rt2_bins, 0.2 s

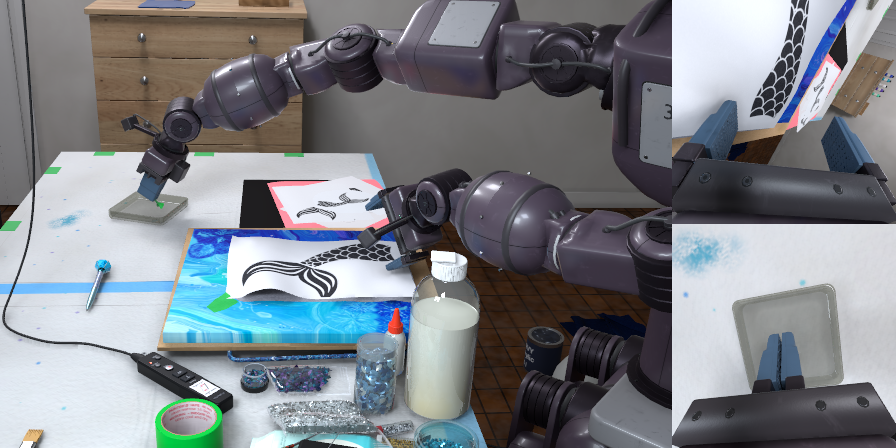R 434 -949 48, 19 -43 -88, -91 -42 0, 2. L 358 -418 95, -23 -73 -64, -19 -61 77, 93. Camera 1321 270 607, -71 -59 -39, -65 76 3

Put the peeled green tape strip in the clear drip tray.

0 128 128 119 128 128 128 255 128 128 128 128 128 128 0
